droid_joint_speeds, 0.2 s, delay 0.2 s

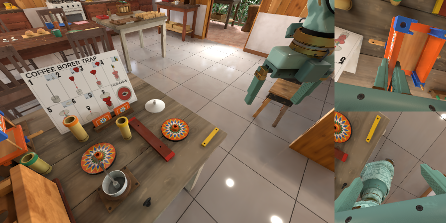R joints 142 55 -115 113 151 -111 89, 432 -268 329, 1 -1 -100, 0 -100 1, 110. L joints 88 74 -68 71 126 -123 -97, 469 588 213, 0 0 -100, -70 71 0, 9. Torso joints 291. Base. Head 0 45. Camera 166 0 548, 71 0 -71, 0 -100 0

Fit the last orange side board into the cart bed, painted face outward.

[0.00, 0.00, 0.00, 0.00, 0.00, 0.00, 0.00, 0.00, -0.20, 0.01, 0.00, 0.01, -0.15, 0.30, -0.17, 1.00, 0.000, 0.000, 0.000, 0.00, 0.00, 0.00]
